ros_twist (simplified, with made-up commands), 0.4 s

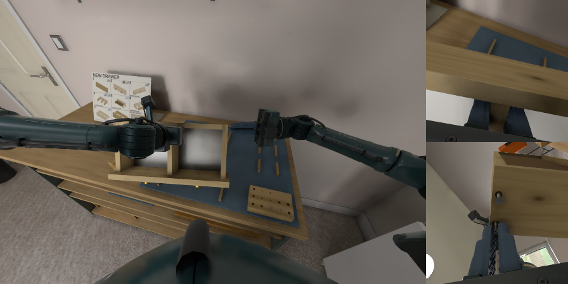R 466 -106 282, 5 100 3, -27 4 -96, 6. L 511 90 244, 82 -15 -56, -17 -99 1, 14. Base. Head -5 42. Camera 114 -7 550, 74 -7 -67, -9 -100 0

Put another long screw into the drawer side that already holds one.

right_twist: {linear: {x: -0.004, y: -0.025, z: 0.001}, angular: {x: 0.00, y: 0.00, z: 0.00}}
right_gripper: {position: 0.000}
left_twist: {linear: {x: 0.000, y: 0.000, z: 0.000}, angular: {x: 0.00, y: 0.00, z: 0.00}}
left_gripper: {position: 0.000}
cmd_vel: {linear: {x: 0.000, y: 0.000}, angular: {z: 0.000}}
head: {pan: 0.00, tilt: 0.00}
